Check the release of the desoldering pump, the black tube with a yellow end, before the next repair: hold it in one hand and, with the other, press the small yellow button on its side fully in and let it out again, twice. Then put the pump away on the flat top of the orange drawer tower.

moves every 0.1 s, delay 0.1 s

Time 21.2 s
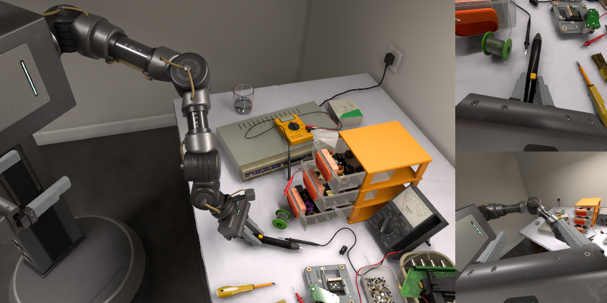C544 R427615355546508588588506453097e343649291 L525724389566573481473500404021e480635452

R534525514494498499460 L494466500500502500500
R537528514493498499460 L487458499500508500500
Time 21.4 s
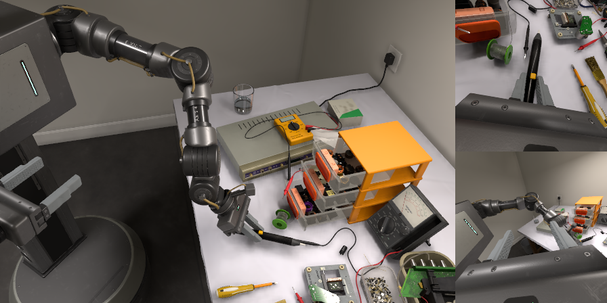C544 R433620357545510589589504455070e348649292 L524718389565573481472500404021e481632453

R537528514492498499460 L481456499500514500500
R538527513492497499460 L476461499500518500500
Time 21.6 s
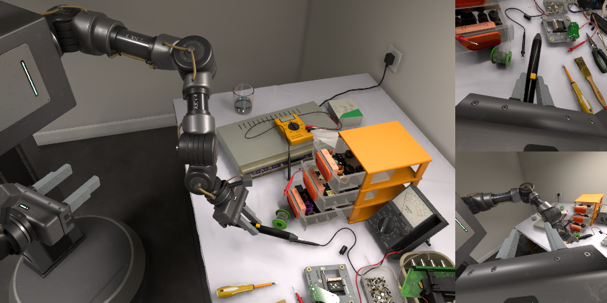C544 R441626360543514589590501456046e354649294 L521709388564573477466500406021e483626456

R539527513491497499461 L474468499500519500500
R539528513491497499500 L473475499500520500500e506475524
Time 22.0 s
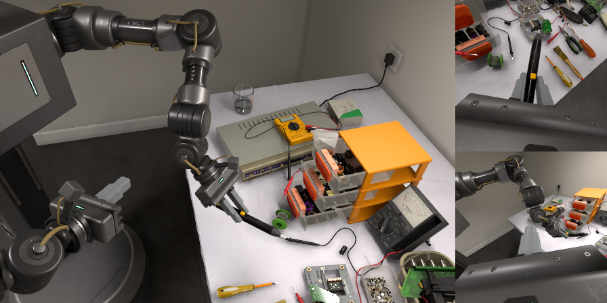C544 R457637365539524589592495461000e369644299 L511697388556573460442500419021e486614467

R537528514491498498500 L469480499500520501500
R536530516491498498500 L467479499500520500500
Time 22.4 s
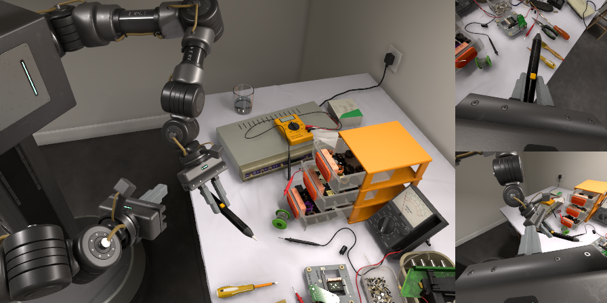C544 R472650371536534587593488466000e383638307 L498688388543573447422500438021e487607477

R529532519493498499500 L474479500500514500500
R523529520495499499500 L480482500500510501500
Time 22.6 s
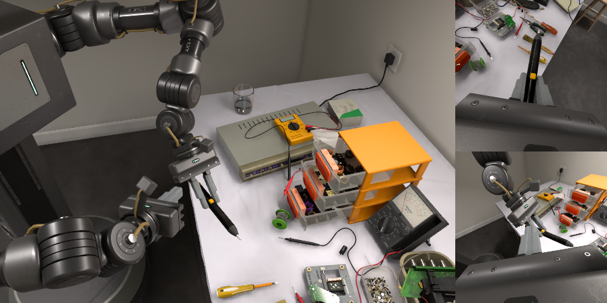C544 R478656375534539585594486469000e390635313 L491683388536573442415501447021e487605480

R517525518 L486486500500506501500
R510518514499500500500 L492492499500503500500
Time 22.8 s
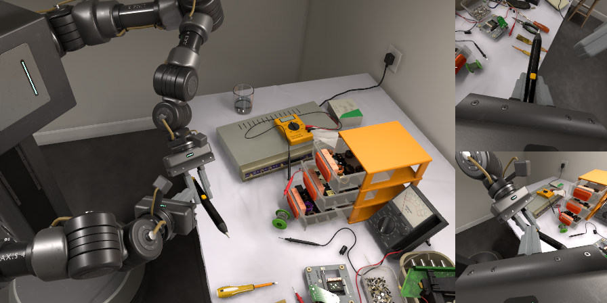C544 R483662379534541585594484470000e395634318 L488680388532573440412500453021e487602482

R505513510
R502506505
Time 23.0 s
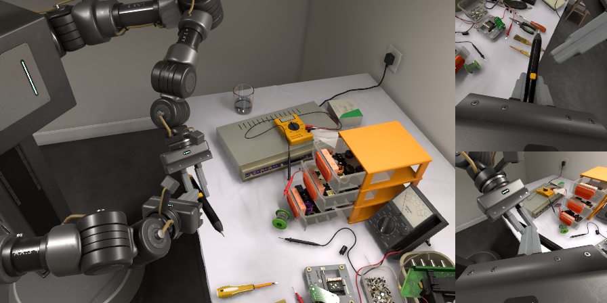C544 R485665382533542585594484470000e397635321 L486679388531573439411500454021e487601483

hold
R500500500
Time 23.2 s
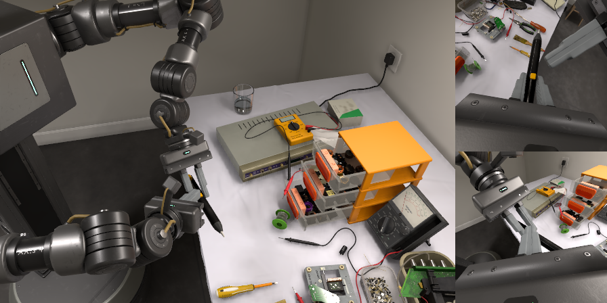C544 R485667383534542584594484470000e398636323 L487679388531573439411500454021e487601483

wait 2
R501501505
R503503509
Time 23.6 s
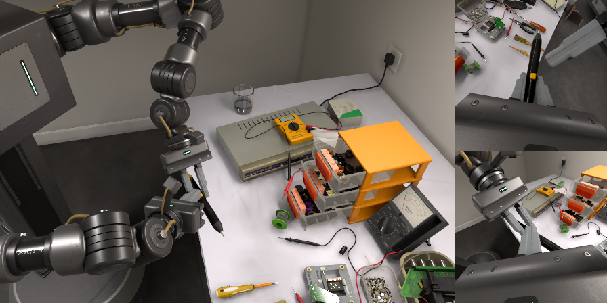C544 R485667383534542584594484470000e398636323 L487679388531573439411500454021e487601483

R505504513
R506505513
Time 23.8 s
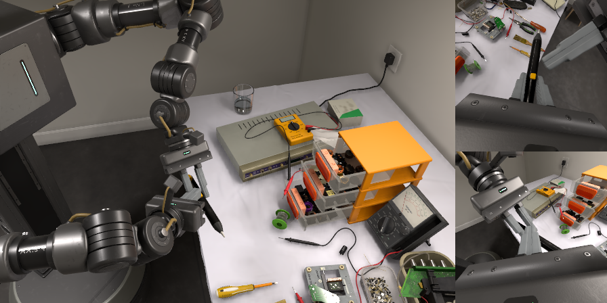C544 R486667384534542585594484470000e399636324 L487679388531573440411500454021e487601483

R504507510
R502509506
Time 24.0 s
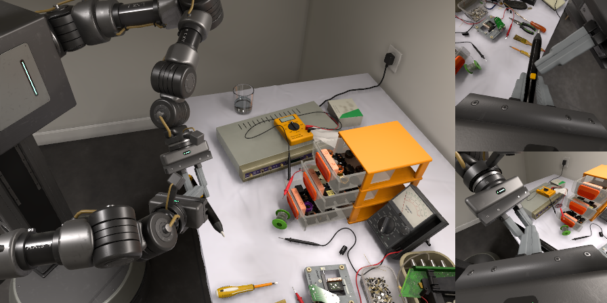C544 R487668387533542585594485470000e400637325 L487679388531573439411500454021e487601483

R500511502
R500512500
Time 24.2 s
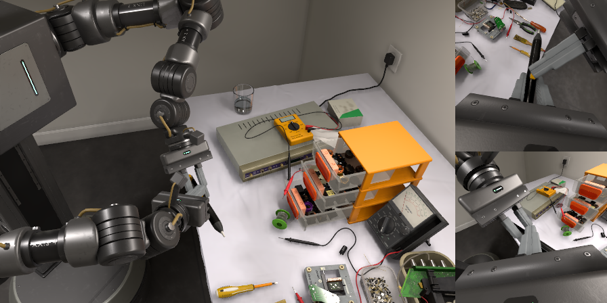C544 R488670389534542584594485470000e400638327 L487679388531573439411500454021e487601483

R500512500
R499514500 L500498500
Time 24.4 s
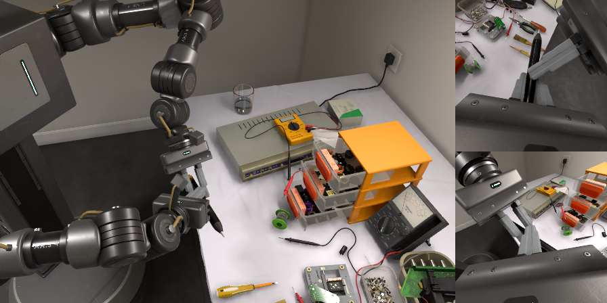C544 R488672389534541585594484470000e400639327 L486679388531573440411500454021e487601483

R499512500
hold
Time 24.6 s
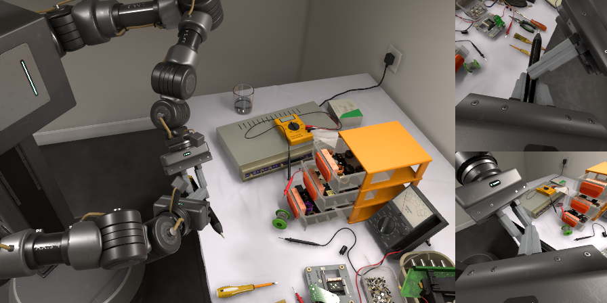C544 R488673389534541585594484470000e400640327 L486680388531574440411500454021e487601482

hold
hold
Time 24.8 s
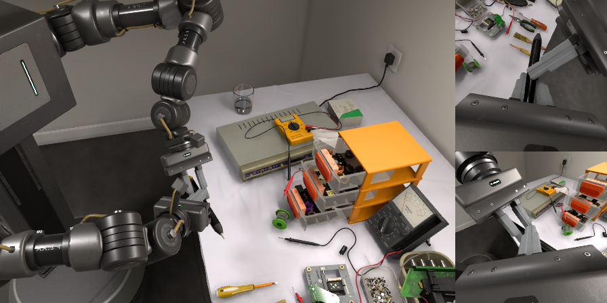C544 R488674389534540585594484470000e400640327 L487680388531574441411500454021e487601482

hold
R498510499
R497511499
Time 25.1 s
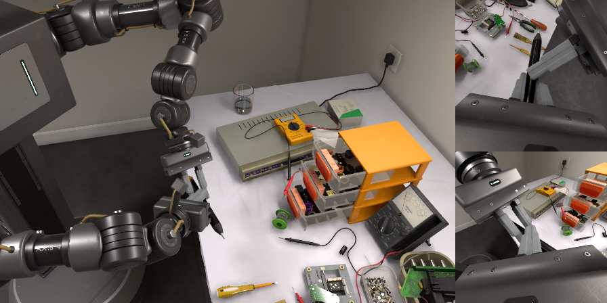C544 R488674389534540585594484470000e400640327 L487680388531574440411500454021e487601482

hold
hold
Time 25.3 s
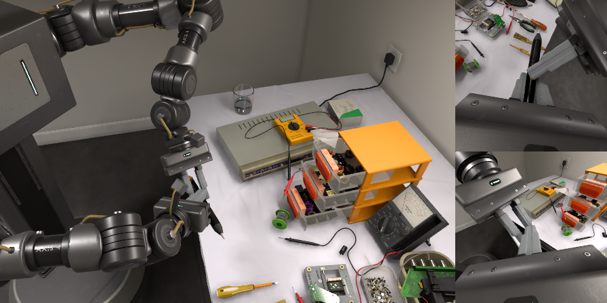C544 R488674388534540585594484470000e400640327 L486680388531574440411500454021e487601482

hold
R498513499
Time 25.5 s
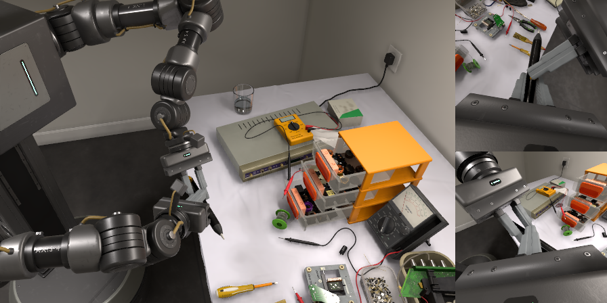C544 R488674388534539585594483470000e400641327 L486680388531574440411500454021e487601482

R497515499
R497517499
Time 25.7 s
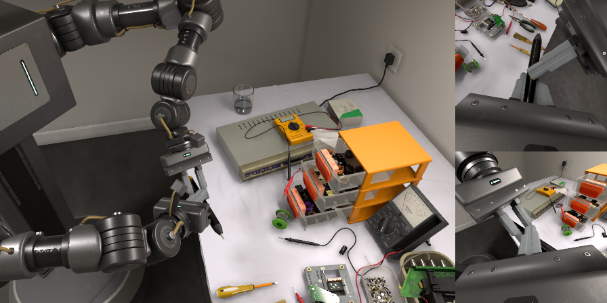C544 R488674388534539585594483470000e400641327 L486680388531574441411500454021e487601482

R497518499
hold
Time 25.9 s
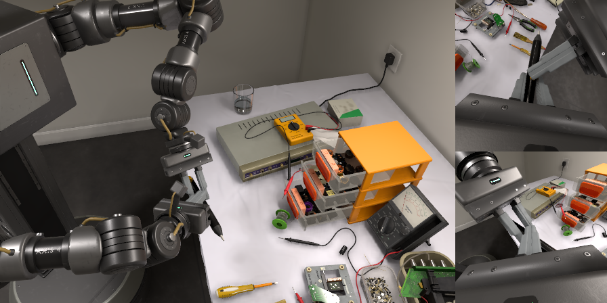C544 R488675388534539586594483470000e400641327 L486681388531575441411500454021e487602482

hold
hold
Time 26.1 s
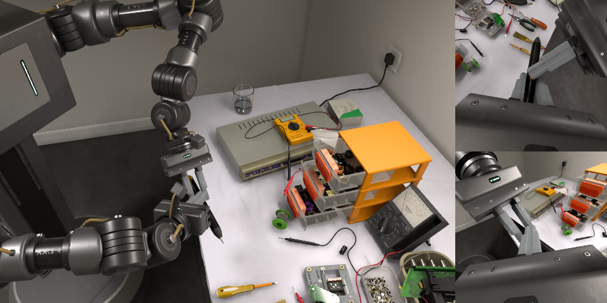C544 R488675388535539586594483470000e400641327 L486681388530575441411500454021e487602481

R496514500
hold
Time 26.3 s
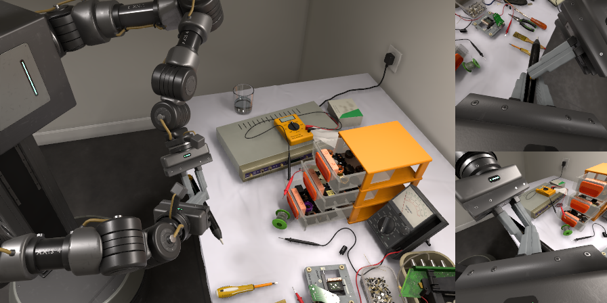C544 R488675388535539586594483470000e400641327 L486681388530575441411500454021e487602482

hold
R497505501
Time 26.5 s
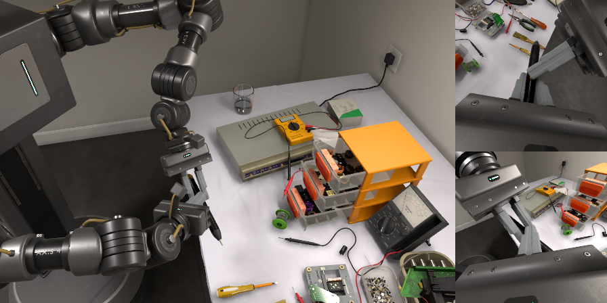C544 R488675388535539585594483470000e400642327 L486681388530575441411500454021e487602482

R498497502
R498491503
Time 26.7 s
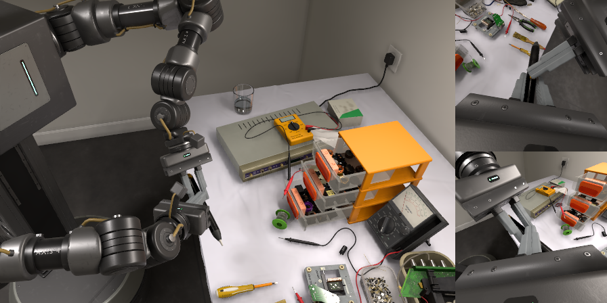C544 R488674388535539585594483469000e400641327 L486680387531574440411500454021e487601482

R498488502
R496486494498499498500e496496495
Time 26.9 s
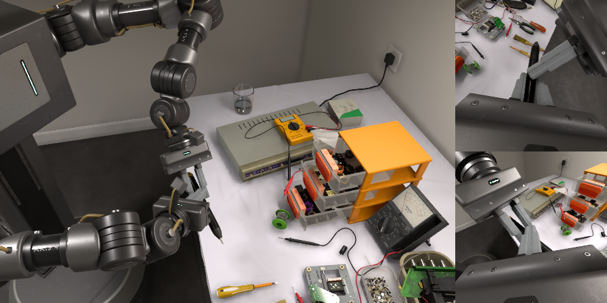C544 R488672388534540585594484470000e400640327 L487678387531573439411500454021e487601482

R494485485498499494540
R493488480498499488500
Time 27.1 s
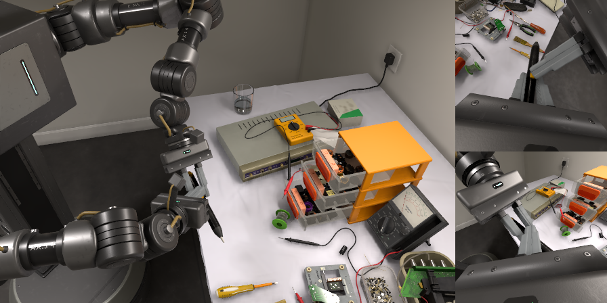C544 R487669387535541584594481470000e400639326 L487678387532573439411500454021e487601483

R494492481498499484500
R494497484498498482500
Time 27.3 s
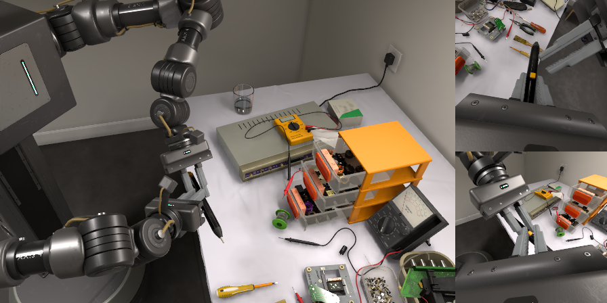C544 R486667383538539584592472471019e397639322 L487678387532573439411500454021e487601483

R495499487498498481500
R496503489499498481500
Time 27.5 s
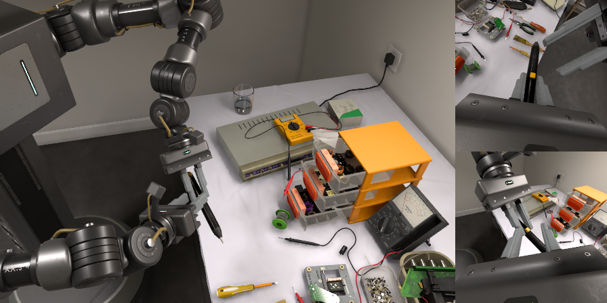C544 R484667379542535584588460473040e393642318 L486678387532573439411500454021e487601483

R496504490499498481500e482510486
R496506491498498481500e483507487
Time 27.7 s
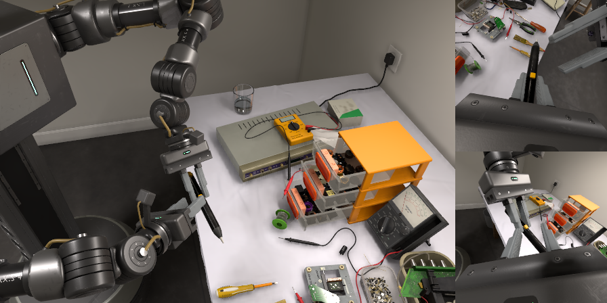C544 R484667377545530584582448475040e389645315 L487679388531573439411500454021e487601483

R496506492498498481500e485507489
R496507493498498481500e487509492
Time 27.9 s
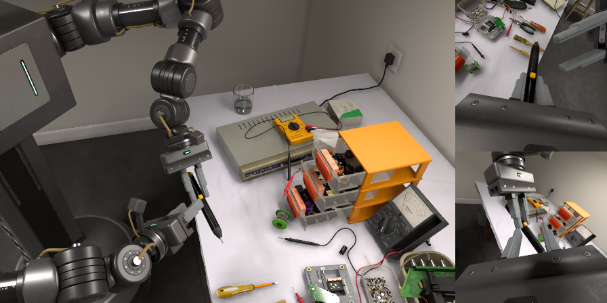C544 R483668375548525584574437477040e385646312 L486679388531573439411500454021e487601483

R497508494498499481500e489503491
R498508495498499482500e491497492
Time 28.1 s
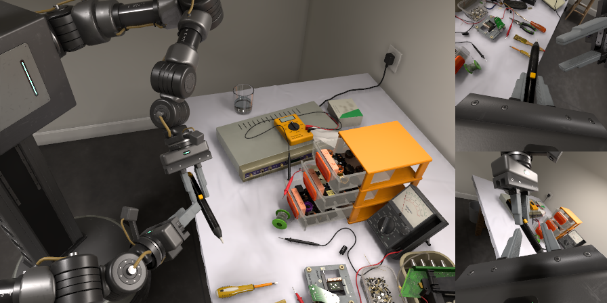C544 R482670374549520585565427479040e383648311 L486679388531573439411500454021e487601483

R497509495499498482500e495495494
R497509496499498481500e498497497
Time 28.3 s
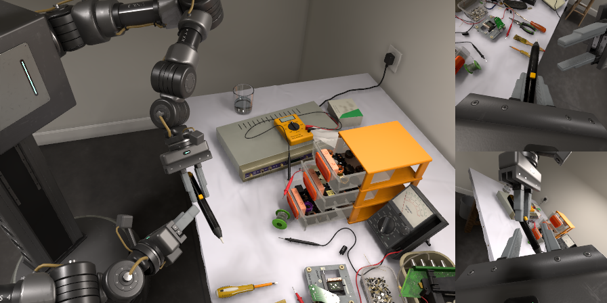C544 R482672373551515585556419481040e381647309 L486679388531573439411500454021e487601483

R498509496498498481500e502499501
R498509498498499481500e505502505
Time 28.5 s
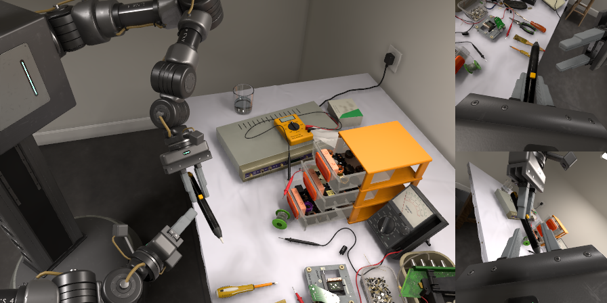C544 R481674372551509586545412482040e380647308 L486679388531573439411500454021e487601483

R498509499498499481500e507506508
R499509501498498481500e510511513
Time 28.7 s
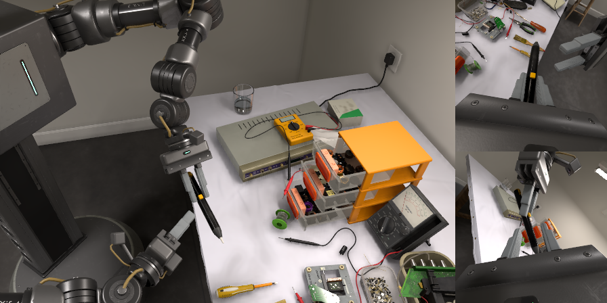C544 R481676372551503586533407484040e381646309 L486679388531573439411500454021e487601483

R500508502498498481500e511514516
R501507505499499484500e511515518
